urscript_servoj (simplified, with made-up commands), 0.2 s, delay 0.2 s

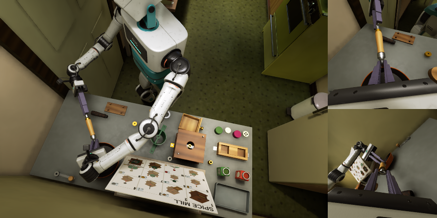R joints 31 18 -32 86 -86 53 2, 538 55 955, 23 95 -22, 37 -29 -88, 30. L joints 74 29 -69 32 -68 95 -103, 580 224 913, -15 -65 -75, -97 23 0, 11. Torso joints 383. Base. Camera 408 559 1866, -25 -28 -93, -82 57 5
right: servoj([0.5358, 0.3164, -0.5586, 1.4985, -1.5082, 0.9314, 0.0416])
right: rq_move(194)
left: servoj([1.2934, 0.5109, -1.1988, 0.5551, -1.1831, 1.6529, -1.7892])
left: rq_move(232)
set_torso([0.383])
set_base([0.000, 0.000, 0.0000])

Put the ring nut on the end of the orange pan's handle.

right: servoj([0.5365, 0.3138, -0.5702, 1.5001, -1.5126, 0.9143, 0.2231])
right: rq_move(213)
left: servoj([1.2924, 0.5130, -1.1952, 0.5585, -1.1759, 1.6567, -1.7884])
left: rq_move(255)
set_base([0.000, 0.000, 0.0001])
